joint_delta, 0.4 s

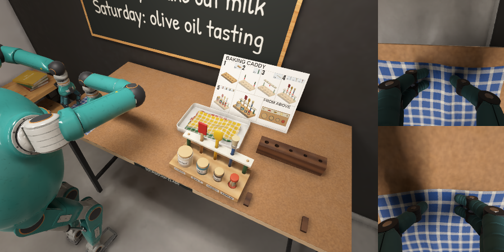R joints 99 38 -78 109 82 -84 -90, 404 -6 17, 0 1 -100, -100 -3 0, 46, tips 0 -32 146, 12 31 146, -12 31 146. L joints 88 71 -74 126 -98 80 77, 398 195 17, 0 0 -100, 100 3 0, 35, tips 0 24 146, 12 -29 147, -12 -28 147. Torso joints 419. Base. Camera -117 -849 828, 61 35 -71, 50 -87 0

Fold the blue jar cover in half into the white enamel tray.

R497499497499495503500502t500500500i500501501m500500500 L497499498499491495502466t500476490i500517495m500518495 B500500500
